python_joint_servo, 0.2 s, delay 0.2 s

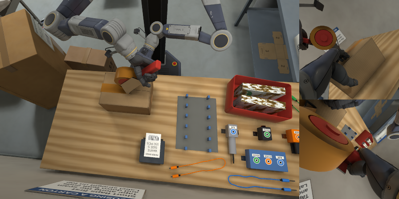R joints 32 76 -76 101 -115 57 81, 560 10 324, 91 27 -31, -41 65 -64, 0, tips 23 60 109, 21 41 78, 5 33 75, -8 28 73, -18 28 76. L joints 24 51 -120 111 -26 -72 91, 392 -78 135, 45 -25 -86, -76 41 -51, 84, tips 15 2 124, 21 -97 125, 4 -98 124, -12 -96 122, -27 -95 107. Torso joints 642. Base. Camera 813 62 926, -32 -7 -94, -6 100 -5
right.servo_j([0.552, 1.329, -1.326, 1.757, -2.002, 0.993, 1.418])
right.gripper.move(0.000)
right.move_thumb(0.023, 0.060, 0.109)
right.move_index(0.021, 0.041, 0.078)
right.move_middle(0.005, 0.033, 0.075)
right.move_ring(-0.008, 0.028, 0.073)
right.move_little(-0.018, 0.028, 0.076)
left.servo_j([0.416, 0.888, -2.093, 1.939, -0.462, -1.249, 1.590])
left.gripper.move(0.084)
left.move_thumb(0.015, 0.002, 0.124)
left.move_index(0.021, -0.097, 0.125)
left.move_middle(0.004, -0.098, 0.124)
left.move_ring(-0.012, -0.096, 0.122)
left.move_little(-0.027, -0.095, 0.107)
torso.move(0.642)
base.move(0.000, 0.000, 0.000)

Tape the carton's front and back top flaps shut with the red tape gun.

right.servo_j([0.150, 1.430, -1.421, 1.493, -2.127, 1.134, 1.560])
right.move_thumb(0.028, 0.077, 0.096)
right.move_index(0.020, 0.038, 0.073)
right.move_middle(0.005, 0.034, 0.070)
right.move_ring(-0.008, 0.028, 0.068)
right.move_little(-0.016, 0.027, 0.072)
left.servo_j([0.413, 0.891, -2.085, 1.932, -0.437, -1.241, 1.582])
left.gripper.move(0.081)
left.move_index(0.021, -0.094, 0.125)
left.move_middle(0.004, -0.094, 0.125)
left.move_little(-0.027, -0.096, 0.107)
